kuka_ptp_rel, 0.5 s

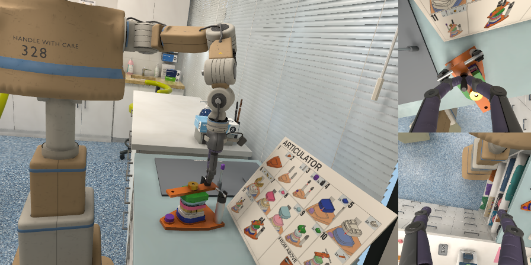R joints 142 28 -98 118 -83 48 89, 285 -197 424, 0 0 -100, 0 100 0, 126, tips 0 -74 146, 0 74 147. L joints 103 47 -127 82 -65 11 -73, 420 435 138, 1 3 -100, 95 -31 0, 4, tips 0 9 145, 0 -11 145. Torso joints 677. Base. Camera 1106 102 509, -88 36 -30, 33 93 15

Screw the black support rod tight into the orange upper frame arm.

L: PTP_REL {A1 -0.90, A2 1.78, A3 2.29, A4 1.06, A5 -0.29, A6 -1.47, A7 -58.10}
L: GRIP(0.0)
